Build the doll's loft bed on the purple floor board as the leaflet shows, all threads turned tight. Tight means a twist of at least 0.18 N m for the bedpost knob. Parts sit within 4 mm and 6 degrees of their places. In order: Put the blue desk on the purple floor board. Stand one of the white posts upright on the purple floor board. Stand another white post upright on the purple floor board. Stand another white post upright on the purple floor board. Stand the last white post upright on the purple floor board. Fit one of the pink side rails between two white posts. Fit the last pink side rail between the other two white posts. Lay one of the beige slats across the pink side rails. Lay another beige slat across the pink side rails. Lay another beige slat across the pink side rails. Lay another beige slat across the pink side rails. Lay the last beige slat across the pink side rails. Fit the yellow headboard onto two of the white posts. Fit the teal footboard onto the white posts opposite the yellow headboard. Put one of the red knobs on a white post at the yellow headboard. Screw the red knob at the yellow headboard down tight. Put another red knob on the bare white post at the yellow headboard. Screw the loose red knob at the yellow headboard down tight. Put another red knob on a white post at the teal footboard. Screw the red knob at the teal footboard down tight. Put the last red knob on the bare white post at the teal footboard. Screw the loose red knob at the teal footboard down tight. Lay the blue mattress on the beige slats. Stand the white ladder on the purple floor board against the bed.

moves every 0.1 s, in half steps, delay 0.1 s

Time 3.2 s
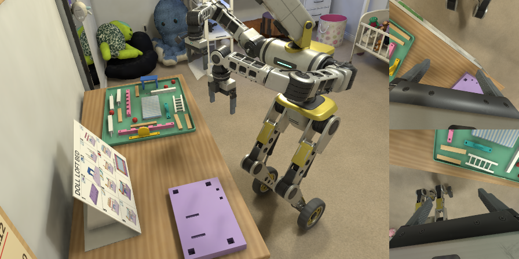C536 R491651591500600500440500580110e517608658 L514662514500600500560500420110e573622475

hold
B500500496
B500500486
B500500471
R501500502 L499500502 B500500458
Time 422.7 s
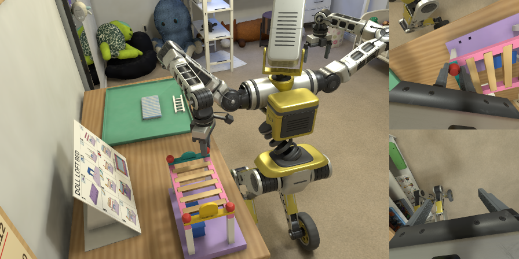C536 R642671623500600500597500523110e693628573 L495675461500600500455500411025e469607528

L500500500500612500500
L500500500500612500500
L500500500500612500500
L498498501500612500500e547474497
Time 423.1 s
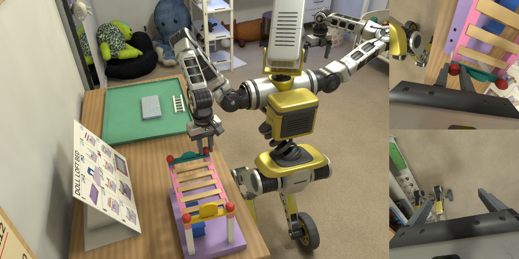C536 R642671623500600500597500523110e693628573 L495675461500600500403500476025e483597529

L498498501500610500500e516492499
L500500500500610500500e500500500
L500500500500612500500e504498499
L500500500500612500500e506498500
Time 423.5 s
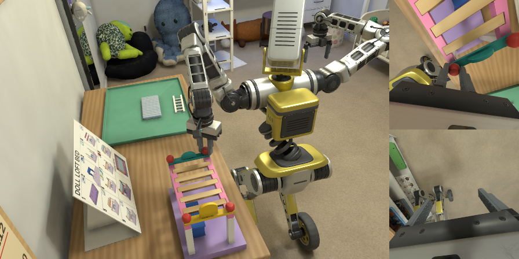C536 R642671623500600500597500523110e693628573 L495675461500600500418500557025e489594528

L500498500500612500500e502500499
L500498500500612500500e500500500
L500500500500612500500e500500500
L500500500500612500500e502498499
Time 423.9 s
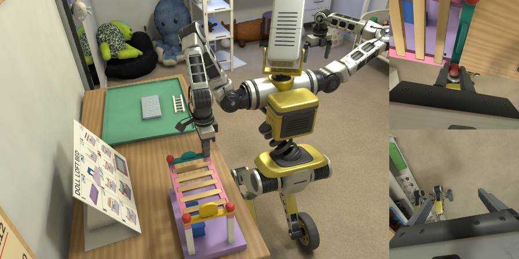C536 R642671623500600500597500523110e693628573 L495675461500600500488500599025e490593528

L500500500500612500500e508496500
L500500500500612500500e530488497
L500500500500604500500e532488497
L500500500500566500500
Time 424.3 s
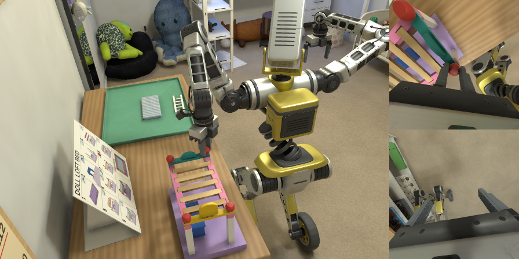C536 R642671623500600500597500523110e693628573 L495675461500600500559500581025e493592528

hold
Le494500502
L500498500500500500500
hold
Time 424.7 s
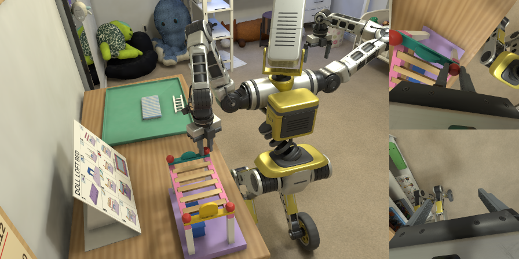C536 R642671623500600500597500523110e693628573 L495675461500600500586500552025e495591527

L500498500500492500510
L498500501500452500509
L500500500500410500500
L500500500500392500500e429538506
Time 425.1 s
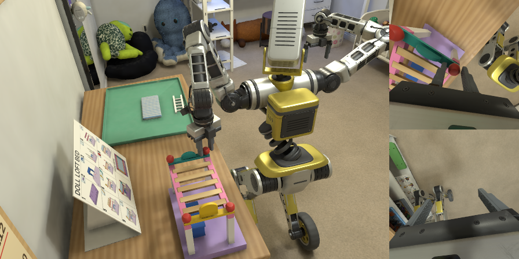C536 R642671623500600500597500523110e693628573 L495674461500600500577500564034e492592528

L500500500500390500500
L500500500500390500500
L500500500500390500500e436548496
L500500500500390500500
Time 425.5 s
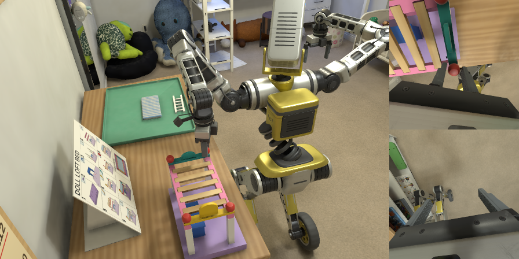C536 R642671623500600500597500523110e693628573 L495674461500600500504500600034e477601529

L500502500500390500500
L500500500500388500500e450552486
L500500500500388500500
L500500500500390500500
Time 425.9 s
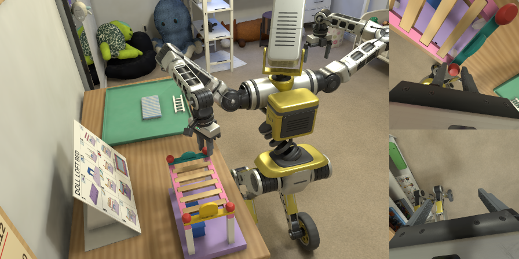C536 R642671623500600500597500523110e693628573 L495674461500600500428500569034e465612526

L500502500500390500500e465554479
L500500500500390500500
L500500500500390500500
L502500499500388500500e474552476
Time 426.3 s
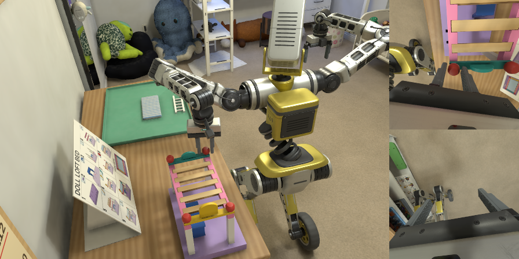C536 R642671623500600500597500523110e693628573 L495675461500600500400500502034e457624523

L500502500502388499500
L500502500500390500500e490528486
L500500500500390500500e499504498
L501498502500388500500e499502498
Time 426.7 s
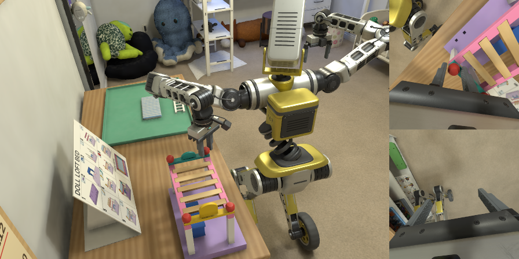C536 R642671623500600500597500523110e693628573 L495675461500600500440500420034e453633518

L500500500500388500500e499502498
L500502500500390500500e501496502
L500500500500390500500e500500500
L500500500500388500500e499504498
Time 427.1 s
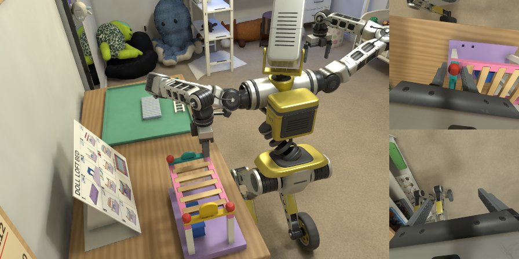C536 R642671623500600500597500523110e693628573 L495675461500600500521500402034e453633518

L500500500500388500500e500500500
L500500500500390500500e501496502
L500500500500390500500e499502498
L500500500500388500500e500500500
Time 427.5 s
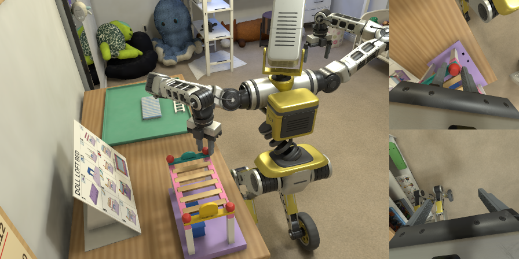C536 R642671623500600500597500523110e693628573 L495675461500600500587500451034e452633518

L500500500500396500500
L500500500500436500500
L500500500500478500500
hold
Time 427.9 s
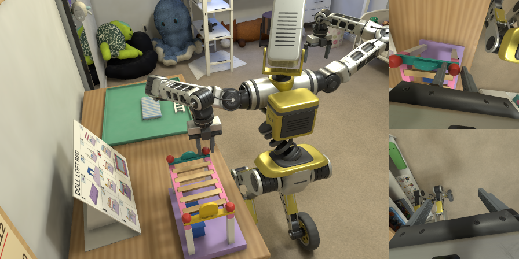C536 R642671623500600500597500523110e693628573 L495675461500600500598500518034e452636517

hold
L500500500500548500466
L500500500500594500500
L500500500500610500500
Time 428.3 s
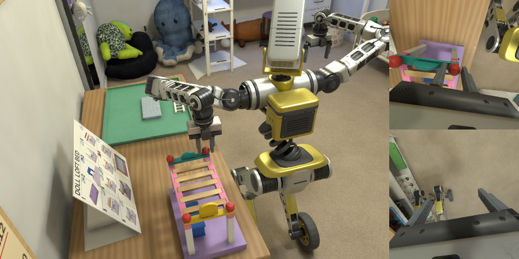C536 R642671623500600500597500523110e693628573 L495675461500600500599500515034e452634518

L500500500500612500500
L500500500500612500500
L498500501500612500500
L498500501500612500500
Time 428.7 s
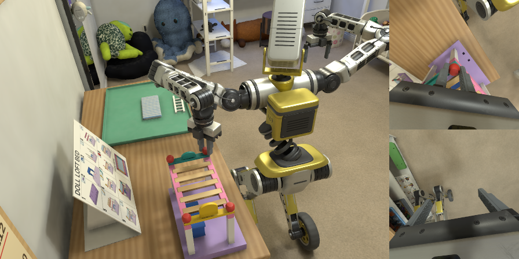C536 R642671623500600500597500523110e693628573 L495675461500600500570500429025e458622523

L498500501501612502500
L498500501501612502500
L498500501500610500500
L498500501500610500500
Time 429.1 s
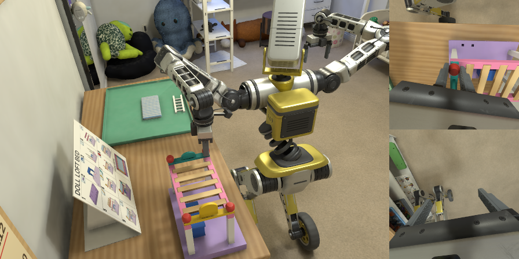C536 R642671623500600500597500523110e693628573 L495675461500600500492500400025e466611527

L498500501501612502500
L498500501501612502500
L499500502500612500500
L499500502500612500500
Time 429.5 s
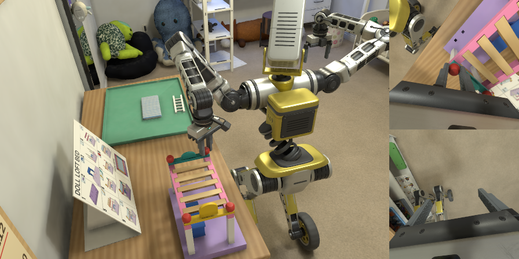C536 R642671623500600500597500523110e693628573 L495675461500600500420500440025e478600529

L499500502501612502500e551470495
L499500502502610501500e522488496
L499500502502610499500e510496497
L501500502500612500500e510496499
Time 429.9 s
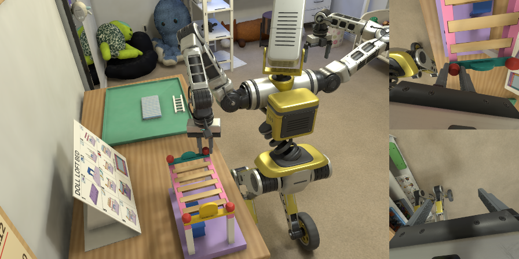C536 R642671623500600500597500523110e693628573 L495675461500600500401500510025e488594528

L501500502501612502500e504498499
L501500502502612499500e498502499
L500500500500612500500e496502499
L500500500500612500500e506498498
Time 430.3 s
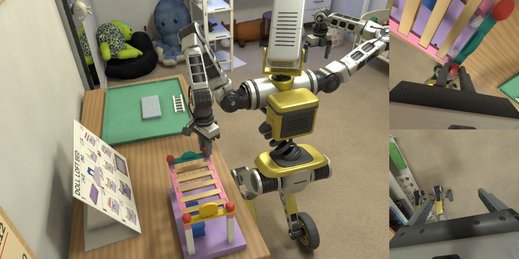C536 R642671623500600500597500523110e693628573 L495675461500600500451500587025e489594528

L500500500500612500500e508496498
L500500500500612500500e504498499
L500500500500612500500e502500499
L500500500500612500500e524490495
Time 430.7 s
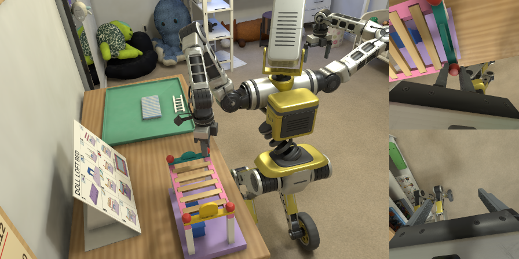C536 R642671623500600500597500523110e693628573 L495675461500600500533500594025e490593528

L500500500500604500500e532486495
L500500500500564500500
L500500500500522500500
hold
